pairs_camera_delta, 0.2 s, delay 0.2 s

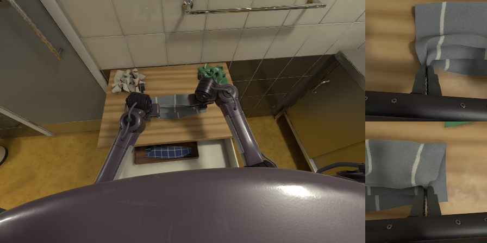R 77 -80 752, -4 18 98, 98 -17 7, 4. L -156 -28 724, -3 18 98, 100 -5 4, 2. Base. Camera 786, 0 -47 -88

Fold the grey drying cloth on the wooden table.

R: position x=+1 y=+2 z=+2 | L: position x=+0 y=+3 z=+2 grip=+1 | base forward=+0 left=+0 turn_left=+0.0
